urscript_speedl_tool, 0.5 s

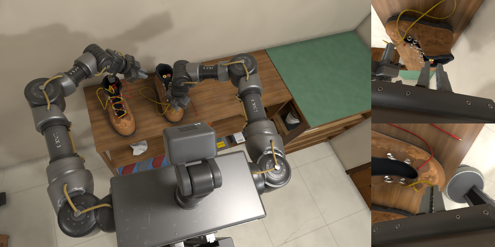R 65 1072 591, -1 100 1, 84 2 -54, 4. L -96 950 694, 57 76 31, -30 -15 94, 14. Base. Camera 1196, 9 90 43, 99 -10 0

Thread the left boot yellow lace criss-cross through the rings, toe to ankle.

speedl(in_tool([0.090, 0.040, -0.016, 0.13, 0.04, 0.71]), a=5) # right
rq_move(254) # right
speedl(in_tool([-0.013, -0.034, 0.043, -0.06, -0.09, 0.03]), a=5) # left
rq_move(221) # left
set_base([0.000, 0.000, 0.000])
